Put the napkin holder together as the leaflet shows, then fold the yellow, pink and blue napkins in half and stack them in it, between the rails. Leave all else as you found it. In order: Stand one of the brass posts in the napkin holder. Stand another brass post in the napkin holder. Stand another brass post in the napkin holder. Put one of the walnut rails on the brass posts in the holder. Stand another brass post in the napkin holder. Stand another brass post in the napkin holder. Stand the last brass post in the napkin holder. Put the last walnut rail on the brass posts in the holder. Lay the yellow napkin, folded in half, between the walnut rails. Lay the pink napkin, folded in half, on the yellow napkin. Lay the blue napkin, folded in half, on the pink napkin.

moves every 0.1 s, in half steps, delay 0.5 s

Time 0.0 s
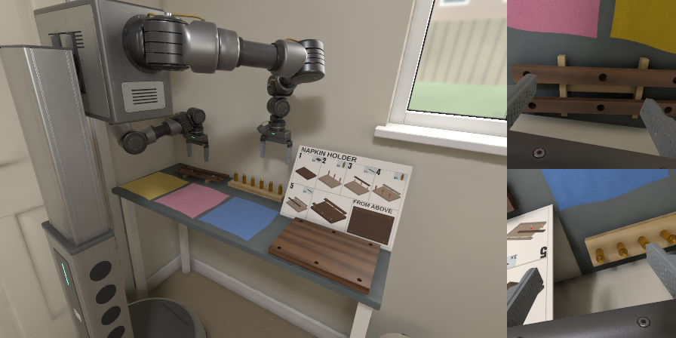C522 R526593507500600500419500559110e539498454 L433614565500600500419500559110e375579516

hold
E508498
E530495
E562489
E597483
E626477
E646474
E654472
E651473
E635475
E608481
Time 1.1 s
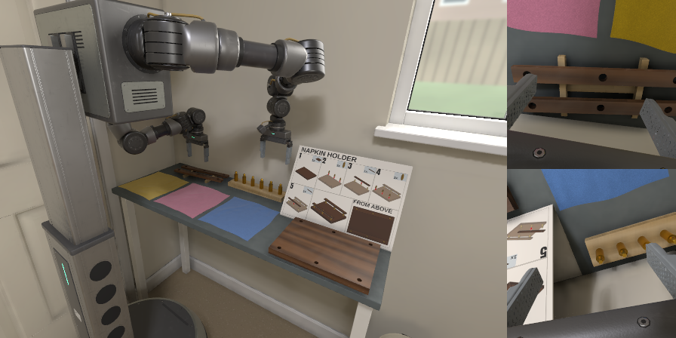C522 R526593507500600500419500559110e539498454 L433614565500600500419500559110e375579516

E572487
hold
hold
hold
hold
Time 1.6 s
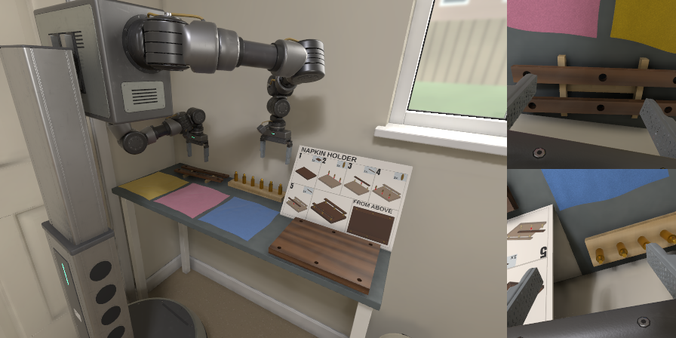C522 R526593507500600500419500559110e539498454 L433614565500600500419500559110e375579516

hold
hold
hold
E493500
E476500
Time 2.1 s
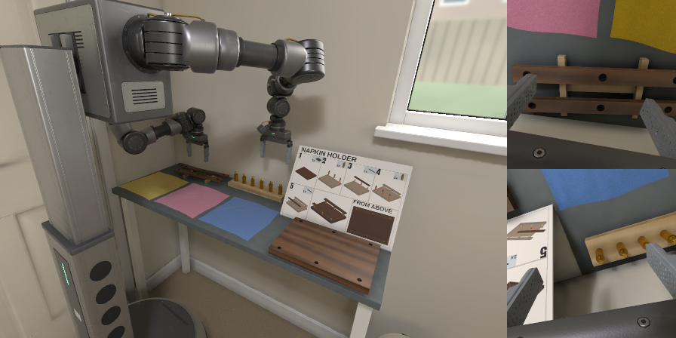C522 R526593507500600500419500559110e539498454 L433614565500600500419500559110e375579516

E449500
E419500
E389500
E364500
E344500
E331500
E324500
E326500
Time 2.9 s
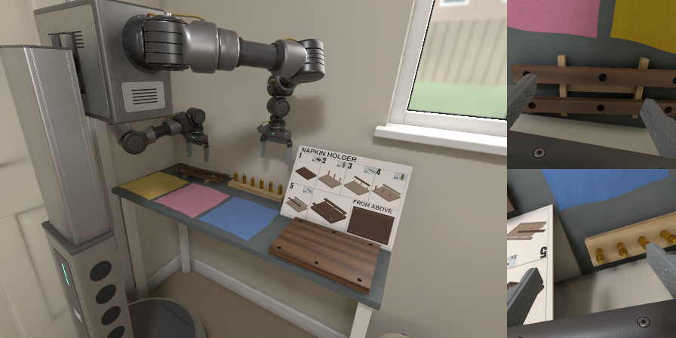C522 R526593507500600500419500559110e539498454 L433614565500600500419500559110e375579516

E334500
E351500
E373500
E401500
E433500
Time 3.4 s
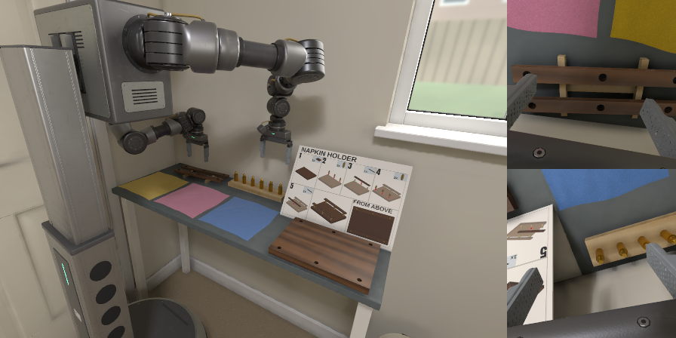C522 R526593507500600500419500559110e539498454 L433614565500600500419500559110e375579516

hold
hold
hold
hold
hold
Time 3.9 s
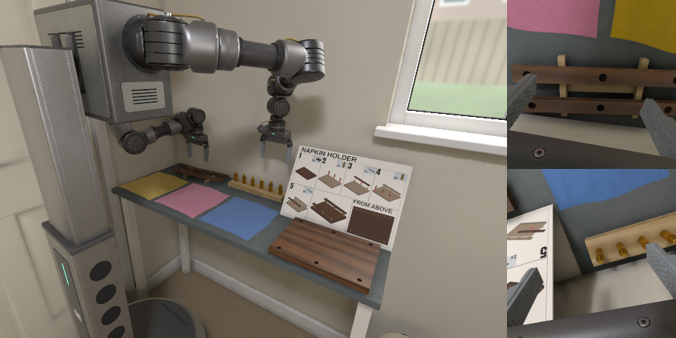C522 R526593507500600500419500559110e539498454 L433614565500600500419500559110e375579516

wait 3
L500502498503500494500
L498506498508502487500
L497510493516504478500
L493508491523504469500
L487496490530506462500
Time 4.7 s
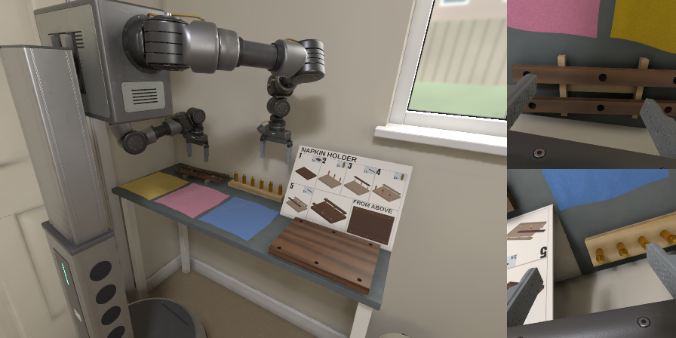C522 R526593507500600500419500559110e539498454 L433614565500600500419500559110e375579516

L482480489535506457500
L474460486541504456500
L466440483545502457500
L458420481547502459500e406500404
L454406481547502461500e424492395
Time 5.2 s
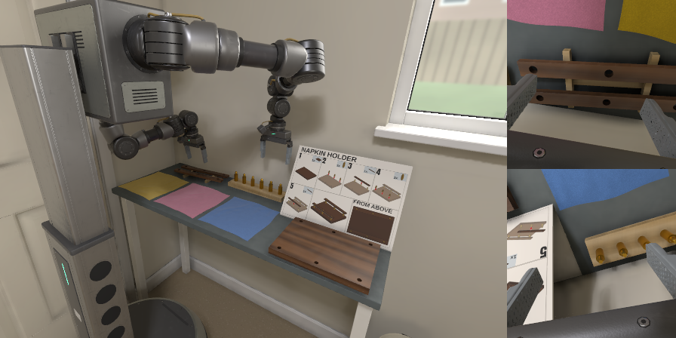C522 R526593507500600500419500559110e539498454 L432615563521597515422507562110e365584505

L452400480544500466500e430484406
L456404481539500474500e432482430
L464420484530500478500e448482443
L473446490521500485500
L486472496
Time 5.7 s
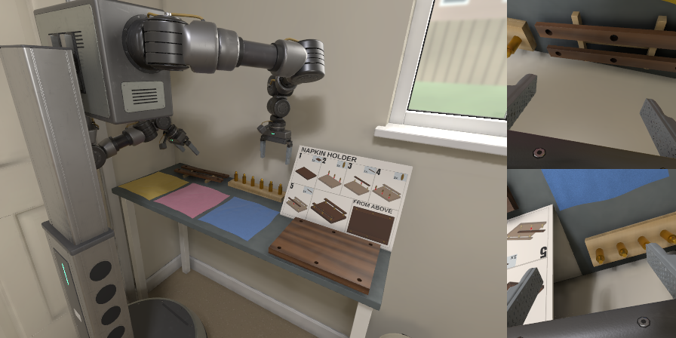C522 R525593507500600500419500559110e539498454 L425602560550575543427511567110e346586487

L496490499504500499500
hold
hold
hold
R504496488500502498460
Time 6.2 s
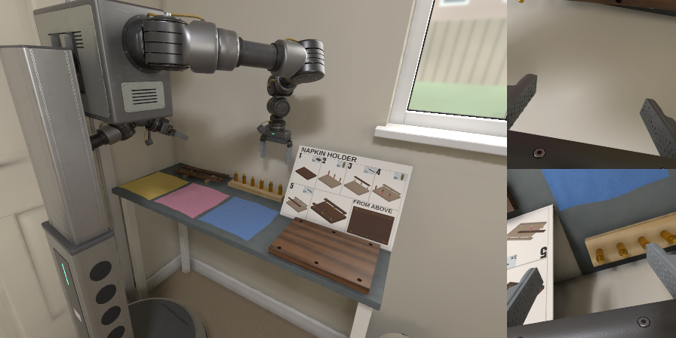C522 R525593507500600500419500559110e539498454 L416583555563550560429506570110e332582470

R508492477502504498460
R516488460505506497460
R525484445505510497460
R531480432505512497460
R532478426505512495463
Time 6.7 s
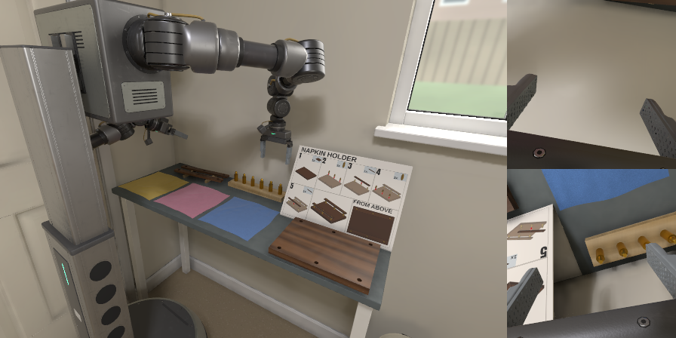C522 R526593507500600500419500559110e539498454 L415582555563550560429505570110e332582469

R533478422505512495500
R533478422505514495500
R531480430505512495500e509486416
R528482438505510495500e506484424 Le498500502
R522486453505508497500
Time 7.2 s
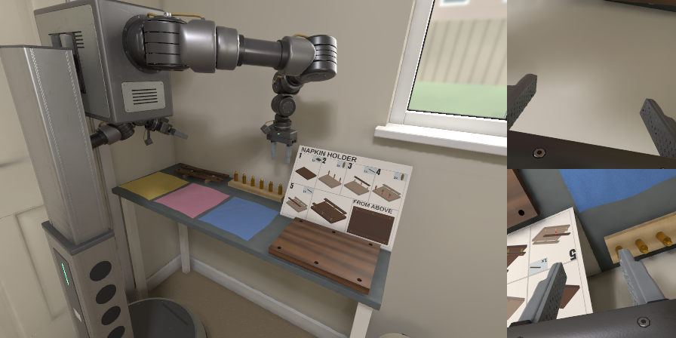C522 R531589494503600503424500565049e544496441 L416582555563550560429506570110e332582469

R513492468502506498500
R506494485
hold
hold
hold
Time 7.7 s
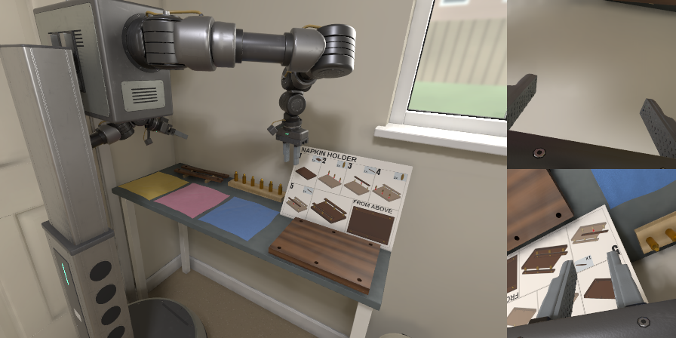C522 R539584476508599508431500572033e547492419 L415582555563550560429505570110e331581469

R500500500
B500500505
B500500518
R500500502 B500500537
B500500554
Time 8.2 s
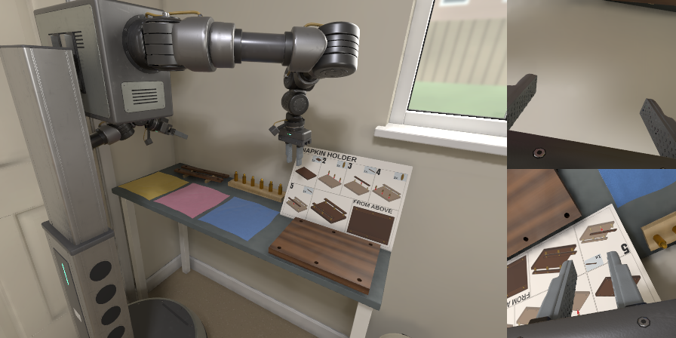C522 R540583474509599508432500573033e547492413 L415582556563550560429506570110e331582469

R496498507 L495502503 B500500564
B500500566
B500500559
B500500546
B500500529
R504500495 L503498497
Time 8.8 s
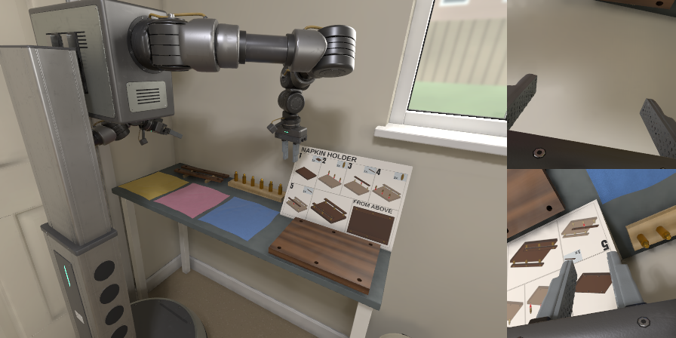C522 R537583486508599509426500567033e549492427 L405582557557550565423505563110e329582464

R504500495 L504498500
hold
hold
hold
hold
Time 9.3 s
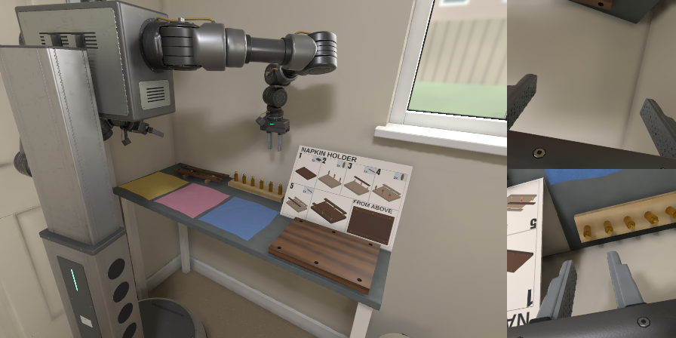C522 R525583514506599510415500552033e548492459 L382582558544550575412506547110e325582452

R500502500 L500502500
R500510500e500510500 L500510500e500510500
R500524500e500524500 L500524500e500524500
R500538500e500538500 L500538500e497538501
R500548500e500546500 L500548500e496542498
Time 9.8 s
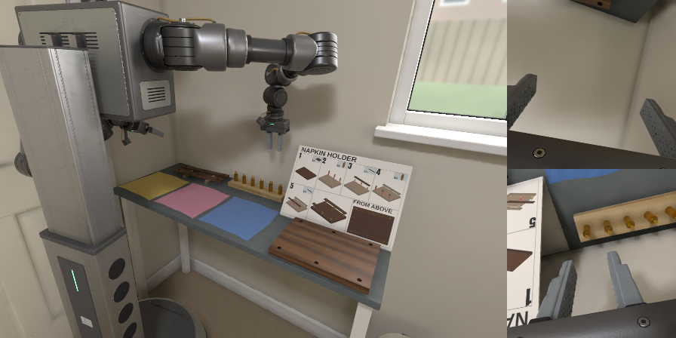C522 R526583514506599510415500552033e548492458 L383582558544550575412506548110e326582452

R500552500e500548500 L500552500e496544498
R500550500e499548502 L500550500e499544497
R500546500e500546500 L500546500e500544500
R500544500e500544500 L500544500e500544500
R500544500e500544500 L500544500e500544500
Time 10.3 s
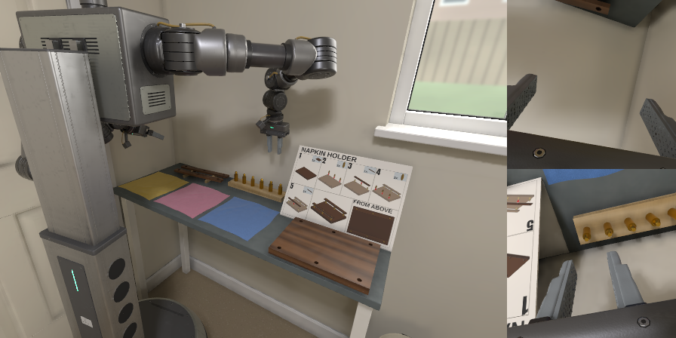C522 R526587514506599510415500552033e548496458 L383586558544550575412506548110e326586452

R500544500e500544500 L498544499e500544500
R498540499e500544500 L498542499e500544500
R498542499e500544500 L500542500e500544500
R500542500e500542500 L500542500e502544501
R500544500e500544500 L500544500e500544500
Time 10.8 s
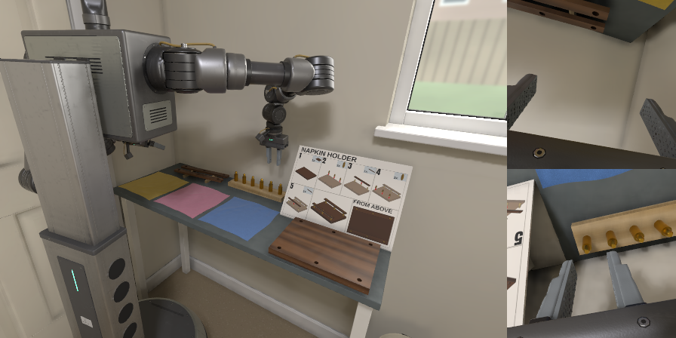C522 R526600514506599510415500552033e548508458 L383599558544550575412506548110e325597452

R499540502e500542500 L500542500e500544500
R500534500e500538500 L500534500e503544503
R500520500e501526498 L500520500e505536504
Le504518502
hold
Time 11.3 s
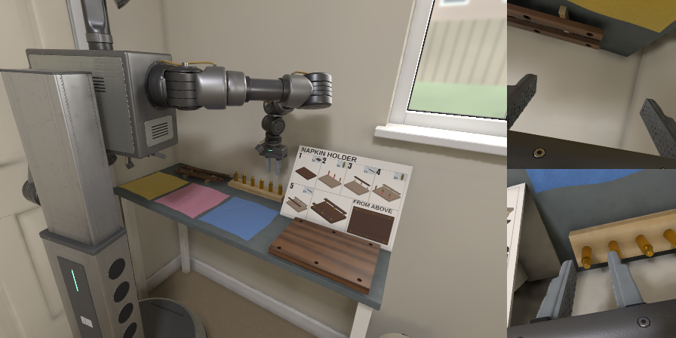C522 R526612514506599510415500552033e548521458 L383611558544550575412506548110e325610452

hold
hold
hold
R505508503
R510516507
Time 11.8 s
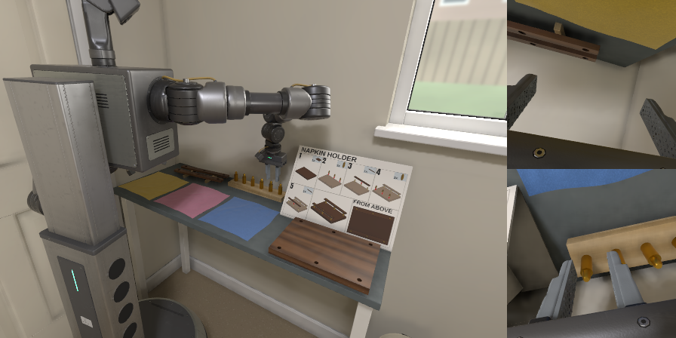C522 R526618514506599510415500552033e548527457 L383617558544550575412506548110e326617452

R519528511
R524534515
R529542518
R528546520
R523540517
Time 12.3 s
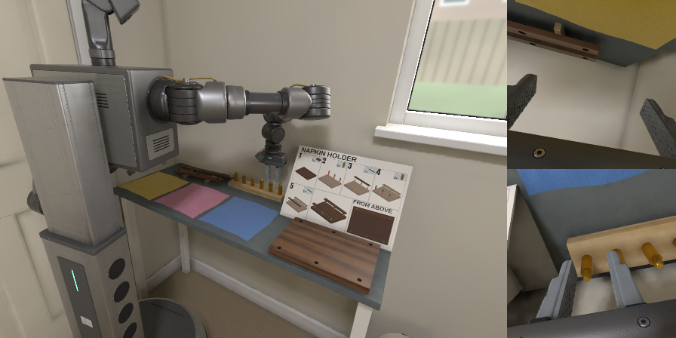C522 R526618514506599510415500552033e548527458 L383617558544550575412506548110e326617452

R516532514
R510528511
R509526513
R508524510
R507522510
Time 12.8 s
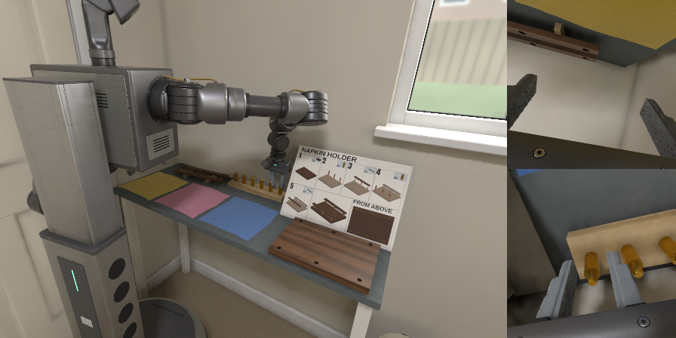C522 R533628518506599510415500552033e547532460 L383617558544550575412506548110e326617452

R504518506
R502512505
R501506503
hold
R500500500
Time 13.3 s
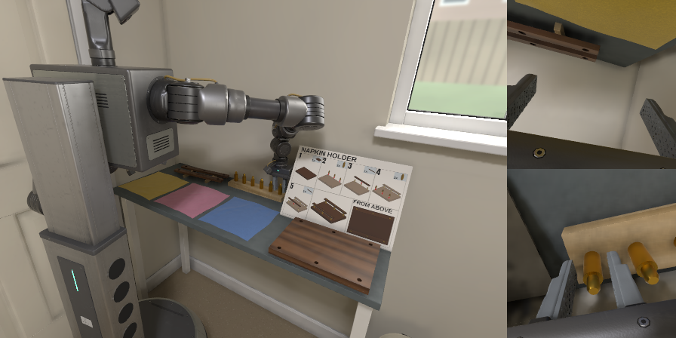C522 R535635521506599510415500552033e546536463 L383617558544550575412506548110e326617452

hold
hold
R500500500500500500466
hold
hold
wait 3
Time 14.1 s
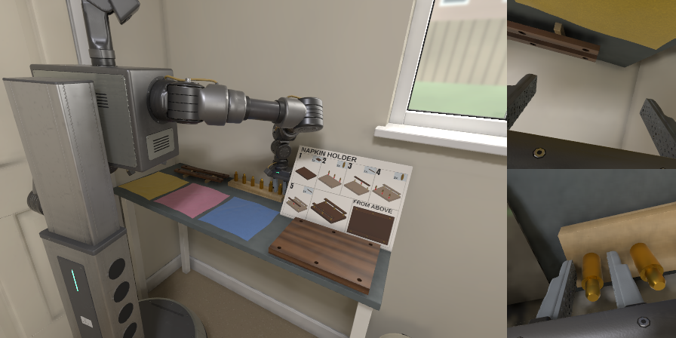C522 R536637522506599510415500552033e546537464 L383617558544550575412506548110e326617452

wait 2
R500494500
R500488500
R499480502
R497474501
R498468499
R497464497e503474497
R487466485
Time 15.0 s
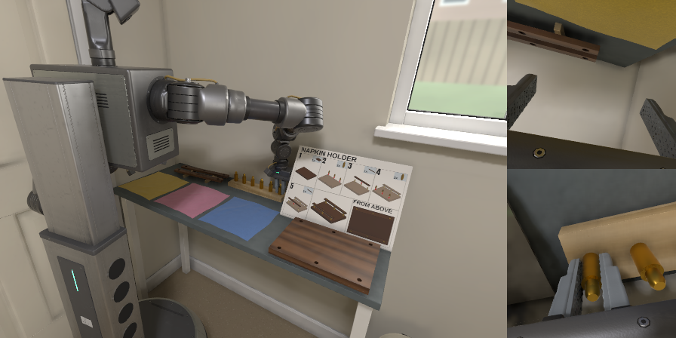C522 R536637522506599510415500552018e546537464 L383617558544550575412506548110e326617452

R470472469500502500500
R452482451
R440490439
R435494430
R439496428
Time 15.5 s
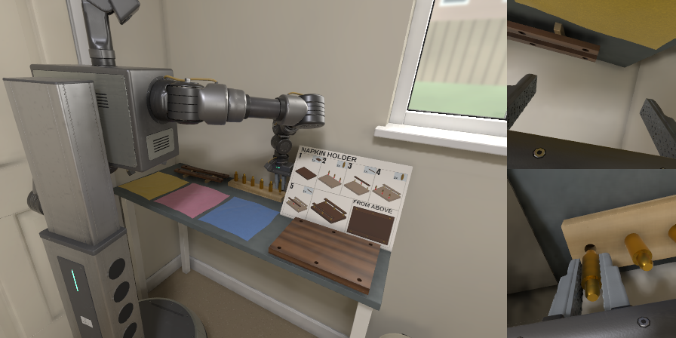C522 R536631522506599510415500552018e546534463 L383617558544550575412506548110e326617452

R455496422
R474496413
R502496410e511494419
R526498411e508490402
R548498421
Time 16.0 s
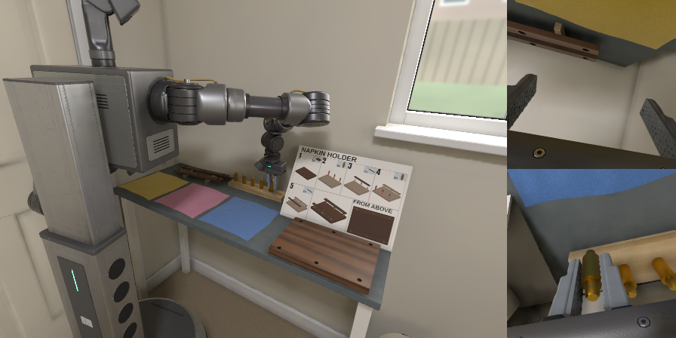C522 R524626510507599511415500553018e548532456 L383617558544550575412506548110e326618453

R560500428
R569498437
R571500436
R572500439
R573500441
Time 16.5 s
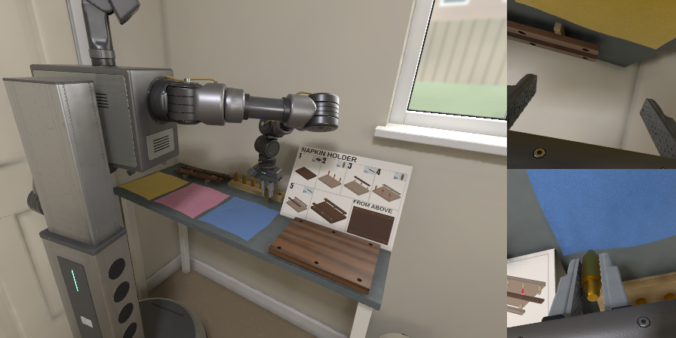C522 R520625489506599511415500553018e551531439 L383617558544550575412506548110e326617452

R578498446
R579498448
R581498449
R580500451
R582500452
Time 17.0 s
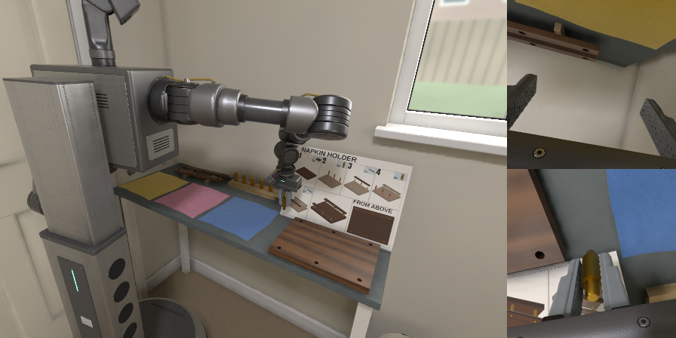C522 R537626472506599510415500553018e548530412 L383617558544550575412506548110e326617452

R582500452
R582498452e492504483
R582498452 Le500498500
R582500452e498504499
R581500454
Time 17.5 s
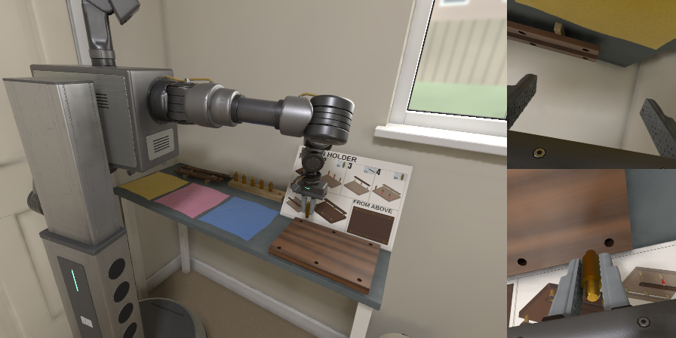C522 R559626457506599511415500553018e543528397 L383617558544550575412506548110e326617452

R582500452
R582498452
R581500454
R578504455
R562510467
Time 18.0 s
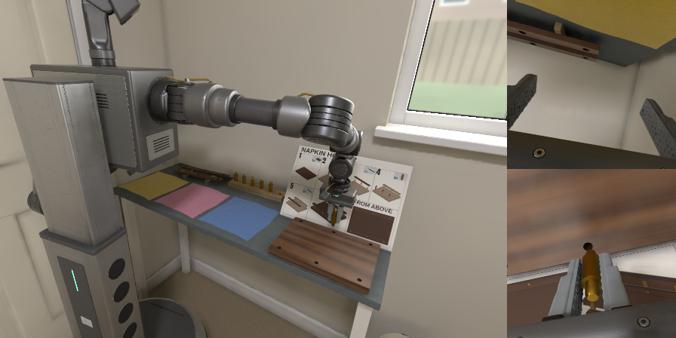C522 R577626446506599511415499553018e542528395 L383617558544550575412506548110e326617452

R542518480
R521520492
R507516499
R499508502
hold
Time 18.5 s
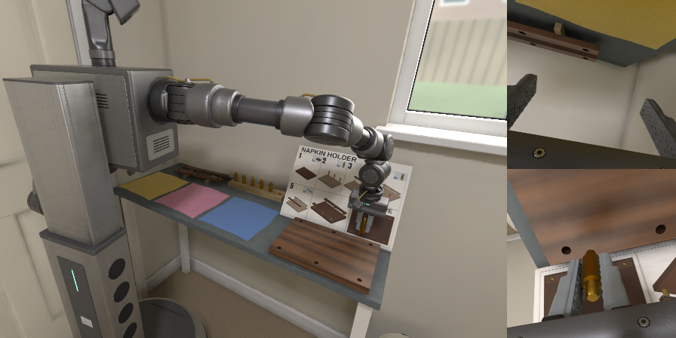C522 R600626433506599511415499553018e546530403 L383617558544550575412506548110e326617452

hold
hold
R500500500
R502504501
R502508501
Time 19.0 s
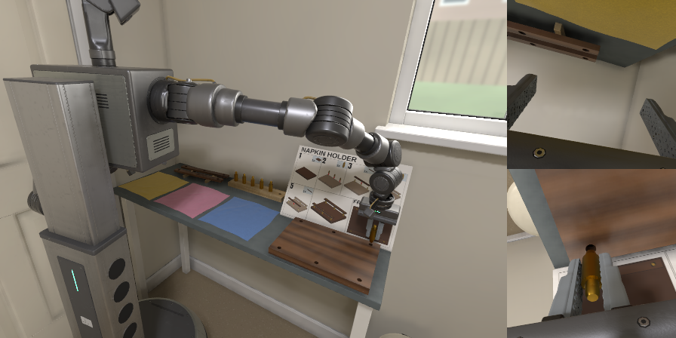C522 R604630432506599510415500553018e547531407 L383617558544550575412506548110e326617452

R502508501
R499508502
R499508502
R500508500
R500506500
R500506500
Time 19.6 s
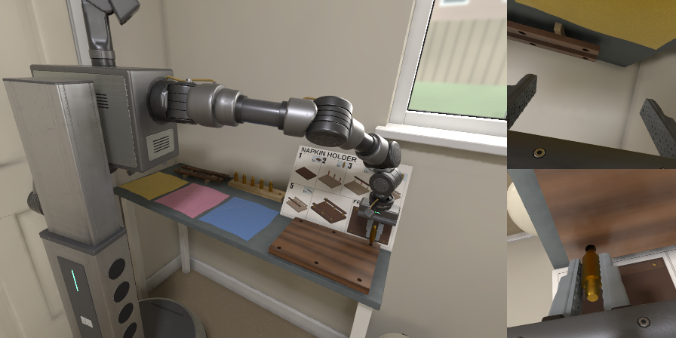C522 R604631432506599510415500553018e547531408 L383617558544550575412506548110e326617452

R498508499
R500510500
R500512500
R502498501
hold
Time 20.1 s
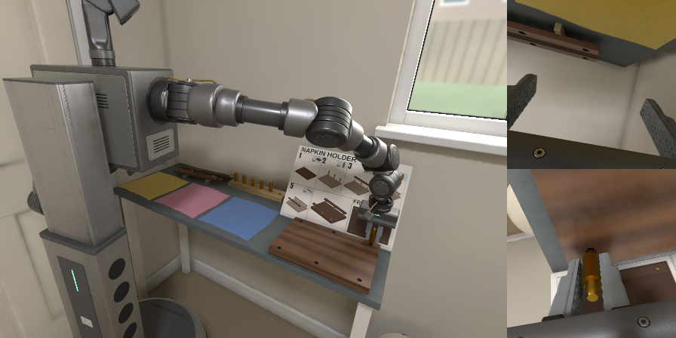C522 R604634432506599510415500553018e548532409 L383617558544550575412506548110e326617452

hold
hold
hold
hold
R500498500
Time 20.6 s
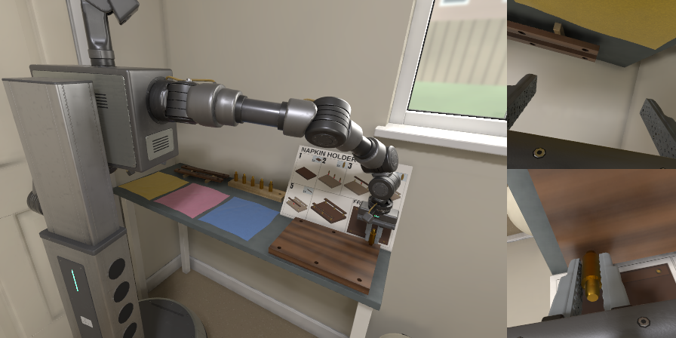C522 R604634432507599510415500553018e548532410 L383617558544550575412506548110e326617452

R500502500
R500506500
R500510500
R500514500
R502518501
R502518501
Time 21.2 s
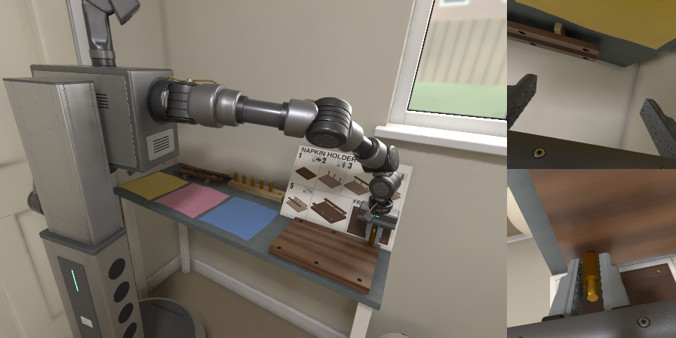C522 R604634432506599510415500553018e548532410 L383617558544550575412506548110e326617452

R502520501
R499518502
hold
hold
R502510501499498502500
